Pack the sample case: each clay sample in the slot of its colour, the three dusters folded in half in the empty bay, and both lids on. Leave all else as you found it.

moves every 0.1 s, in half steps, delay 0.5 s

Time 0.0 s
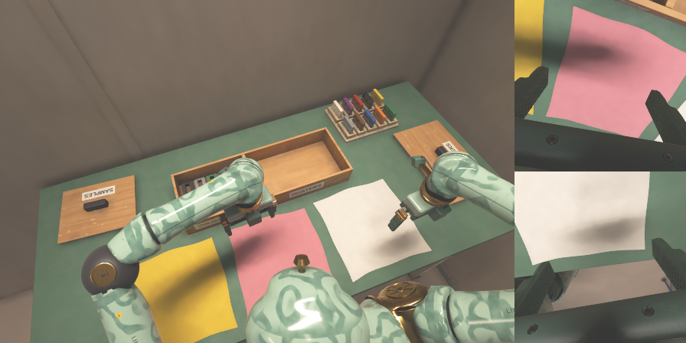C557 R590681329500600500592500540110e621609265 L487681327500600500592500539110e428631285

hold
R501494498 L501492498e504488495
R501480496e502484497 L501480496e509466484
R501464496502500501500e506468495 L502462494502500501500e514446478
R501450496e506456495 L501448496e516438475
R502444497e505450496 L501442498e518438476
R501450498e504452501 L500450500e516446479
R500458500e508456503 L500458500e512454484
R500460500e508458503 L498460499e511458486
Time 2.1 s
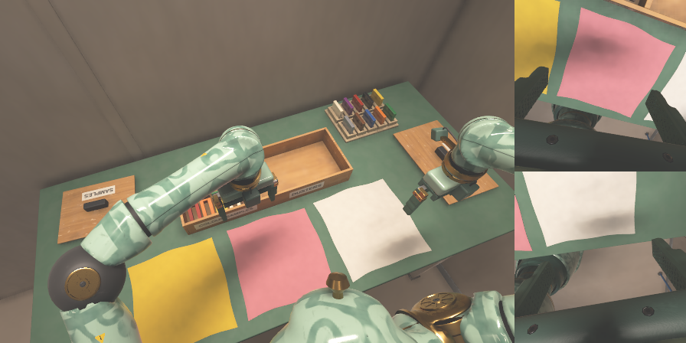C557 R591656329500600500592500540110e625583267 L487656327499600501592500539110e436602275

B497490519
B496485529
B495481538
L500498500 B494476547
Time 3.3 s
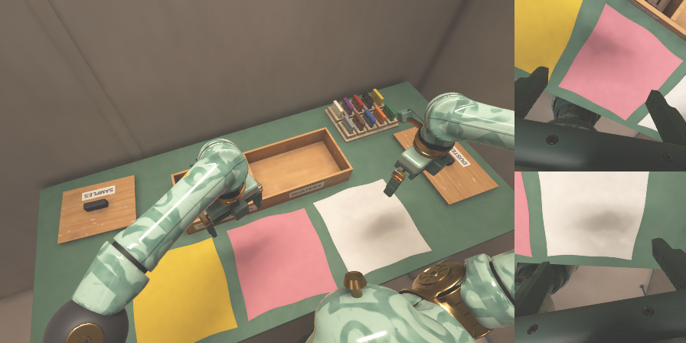C557 R580656344500600500580500560110e627583290 L479656319500600500580500560110e441602259

B490457584
R500500500 B490457583
B491459580
B491461577
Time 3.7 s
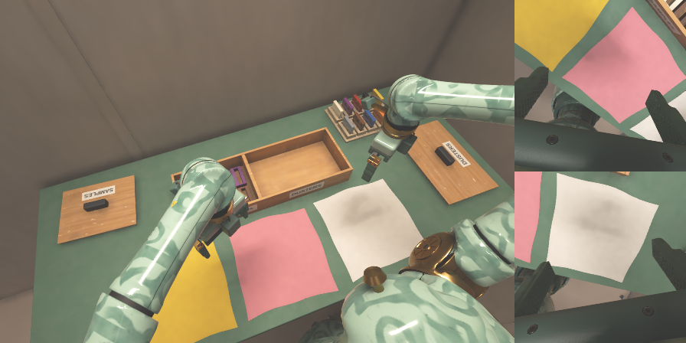C557 R566656357500600500564500577110e625583314 L474656309500600500565500576110e451602242

B491463572
B491466566
B492469560
B493473553
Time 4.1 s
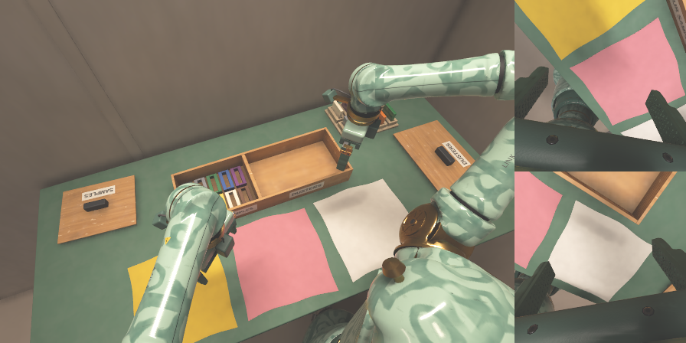C557 R549656367499600500544500590110e617583339 L471656298500600500544500590110e465602227

B494477544
B495481536
B496486527
B498491517
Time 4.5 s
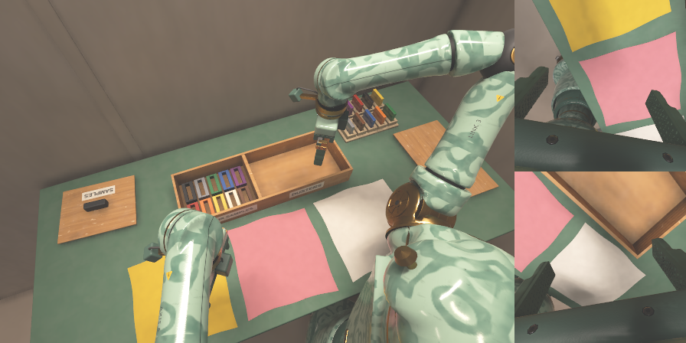C557 R532656371499600500524500597110e604583359 L471656288500600500525500597110e479602217

B499496507
hold
hold
R508502506500504500500
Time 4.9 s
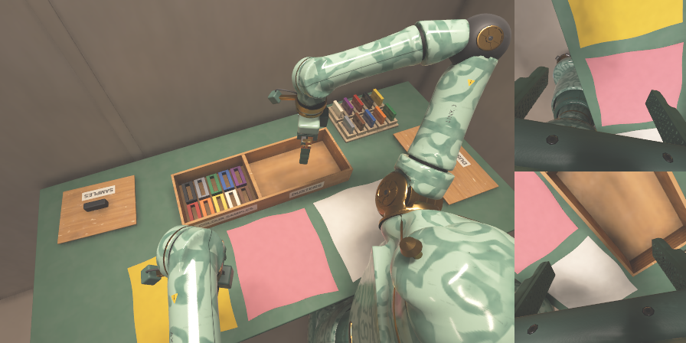C557 R522656373499600500512500599110e594583370 L471656282500600500512500599110e490602213

R514506515502508501500e517516510
R520510523503512502500e530528517
R527514530502518504460e537534520
R536518539502522504460e544542521
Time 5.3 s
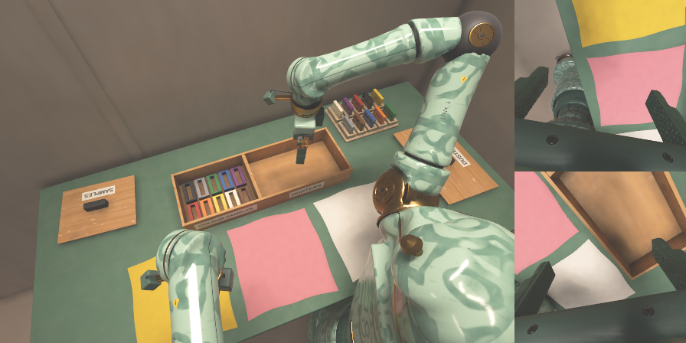C557 R521656373499600500510500599110e591583373 L472656281500600500510500599110e492602212

R542520544505526504460e551550518
R546522549506530505460e555556513
R548524553506532505464e556554509
R551524555505532504500e553544499
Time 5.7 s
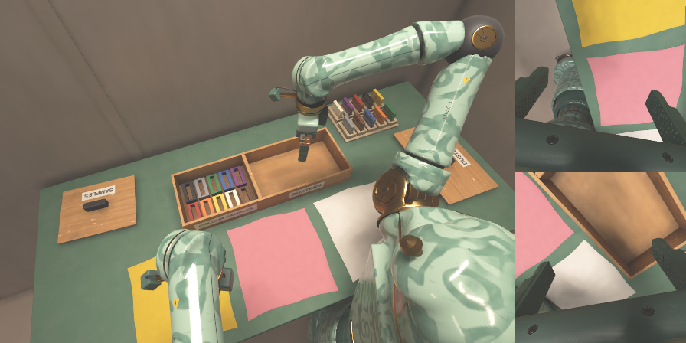C557 R524658376498600501517499599110e595586374 L472656282500600500511500599110e492602212

R551524555505532504500e549542494
R550524557506532505500e545534486
R550524557506532505500e540522480
R553524557506532505500e534514478
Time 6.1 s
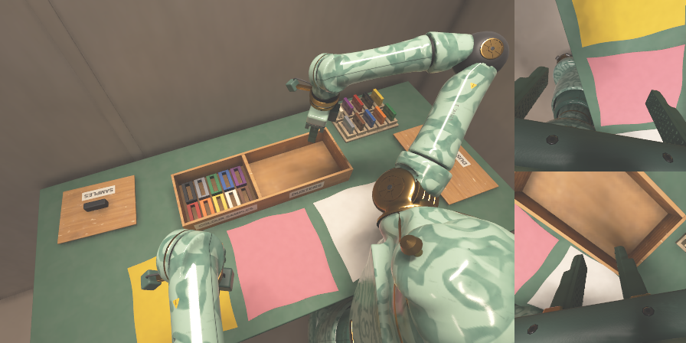C557 R532662386494600504537498593026e606597378 L472656281500600500511500599110e492602212

R553524557506532505500e531514478
R553524557506532505500e529514481
R551524555505532504500e525514484
R551524555504532505500e521514486
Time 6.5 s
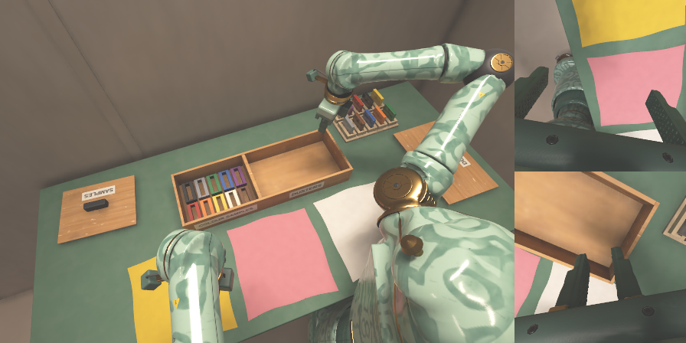C557 R543668398492599509557497582026e616606378 L472656282500600500511500599110e492602212

R551524555505532506500e520516487
R553524557506532505500e517516490
R553524557506532505500e512516494
R549526554506530505500e510518497
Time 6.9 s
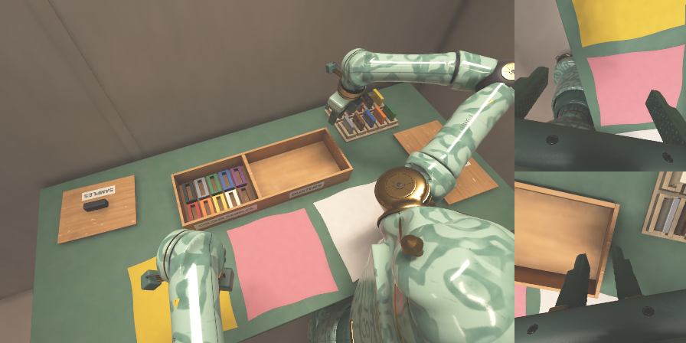C557 R553673410491599514575497567026e623610373 L472656281500600500510500599110e492602212

R546532552505526504500e509522502
R537540540503516502500
R527546528
R514544515
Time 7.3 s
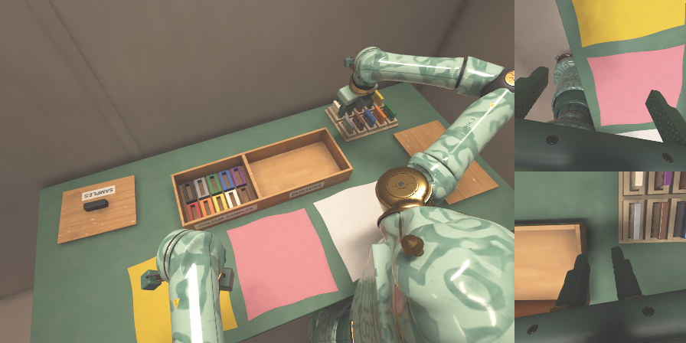C557 R564679423491598519588499547026e627613371 L472656281500600500510500599110e492602212

R505538506
R502528501
R502518501
R503508500
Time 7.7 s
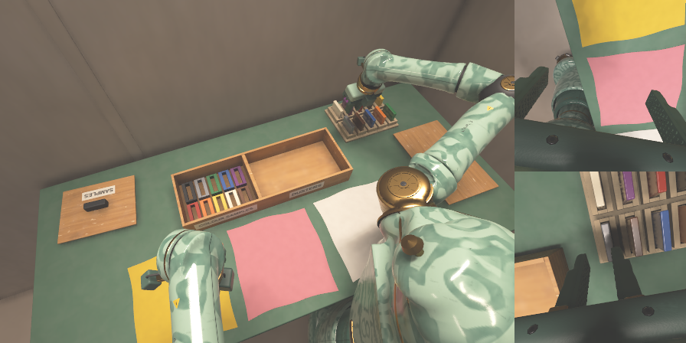C557 R573687432491597523594501533026e629618371 L472656282500600500510500599110e492602212

R501502498
hold
hold
R500508500
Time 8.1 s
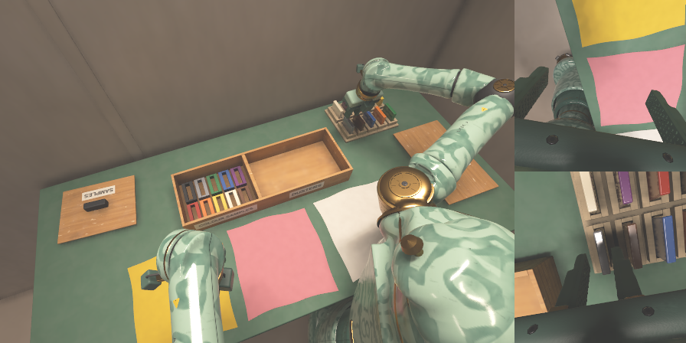C557 R574694434492597523594500533026e629622373 L472656282500600500510500599110e492602212

R500518500
R499530502500502500500
R499536502
R499540502
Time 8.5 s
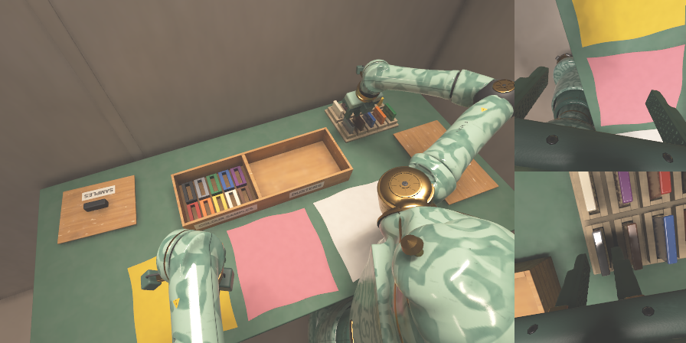C557 R574695434492597523594500533026e629622373 L472656281500600500510500599110e492602212

R500536500
R500528500
R500518500
R500510500
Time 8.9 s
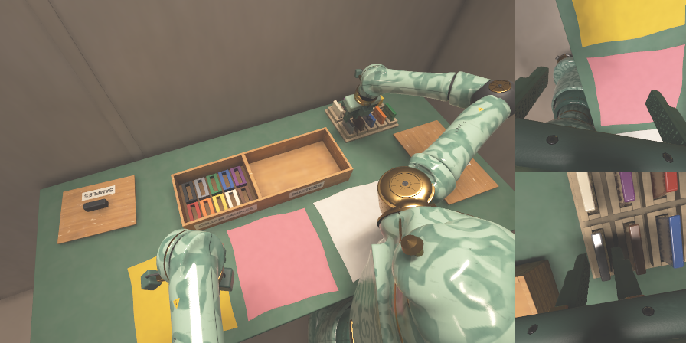C557 R574700434492597523595500532026e629623374 L472656281500600500511500599110e492602212

hold
hold
hold
R501498498500502500497
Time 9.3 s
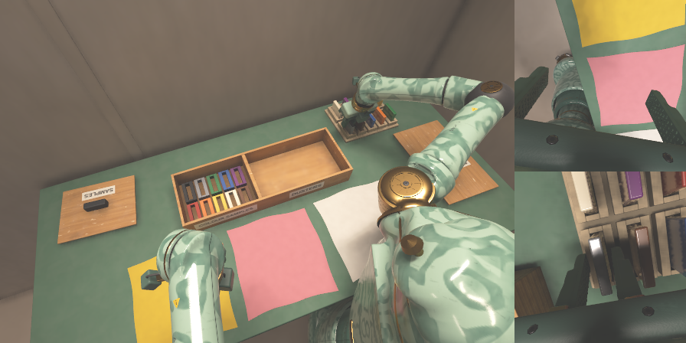C557 R574707434492597523595500532026e628626376 L472656282500600500511500599110e492602212

hold
R500498500500500500497
hold
R500500500500500500497
hold
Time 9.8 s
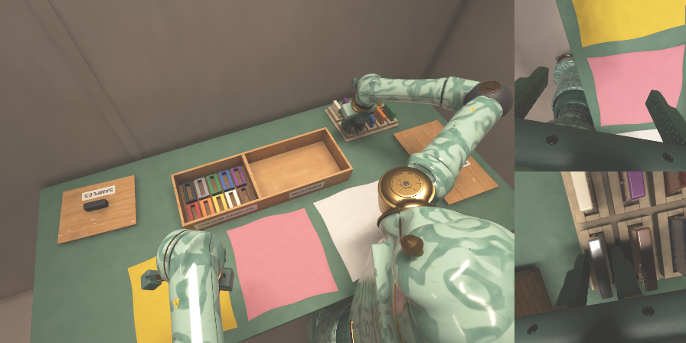C557 R574708434492597523595500532026e627627377 L472656281500600500510500599110e492602212

R503500500500500500497
hold
R501498498500500500497
hold
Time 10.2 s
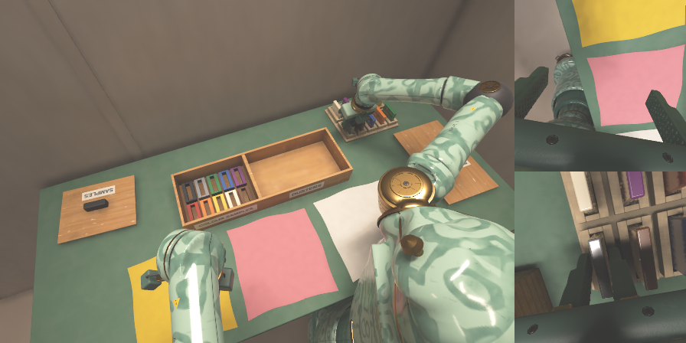C557 R574708434492597523595500532017e627626377 L472656281500600500510500599110e492602212

R500498500500500500497
hold
hold
hold
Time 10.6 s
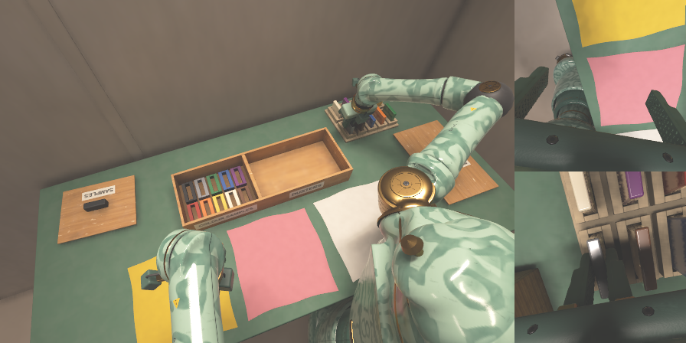C557 R574708434492597523595500532012e627627377 L472656281500600500510500599110e492602212

R500490500
R500478500
R501464498
R501454498e506484489
R501440498e505480486
R498430499e504472485
R480424490e494462491
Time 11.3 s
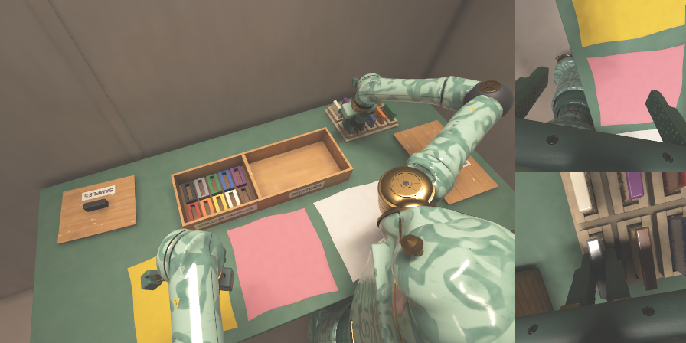C557 R574707435492597523595500532012e627626377 L472656282500600500510500599110e492602212

R459428482
R433454470
R413482460
R404496458e453484537
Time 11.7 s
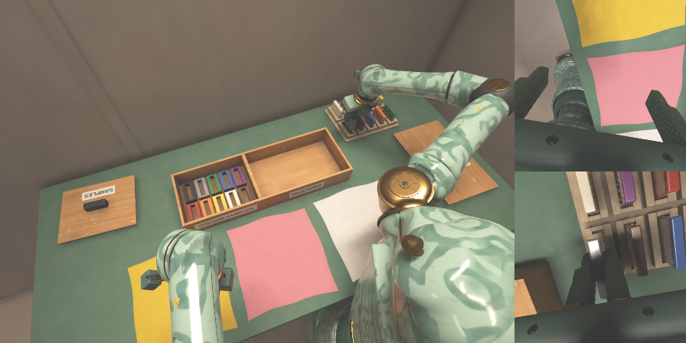C557 R574698434492597523595500532012e628622374 L472656282500600500510500599110e492602212

R402500457e450492540
R403500456e443494543
R403498456e439496542
R405498457502498501500e433502543
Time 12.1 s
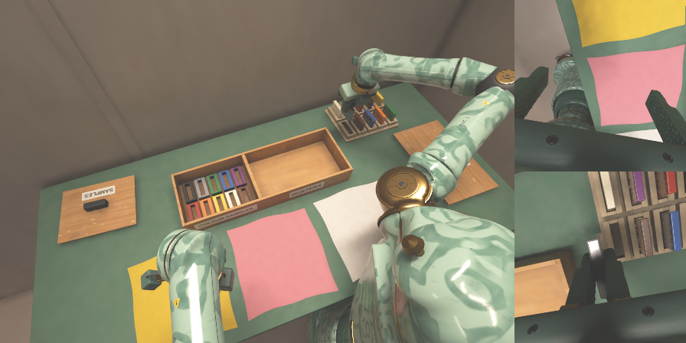C557 R566684431492597523595500532012e625614374 L472656281500600500510500599110e492602212

R403498456e428508543
R402498457e424518545
R402498457e419530545
R402500457e416542542
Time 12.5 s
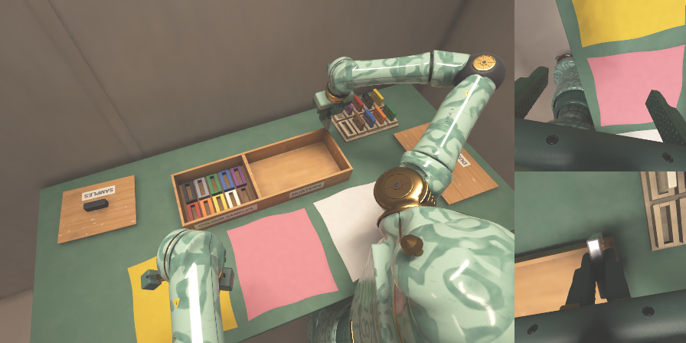C557 R545684421493597523595500532012e614611382 L472656282500600500510500599110e492602212

R405500457e416558540
R420498463e428568533
R435496469
R443496473
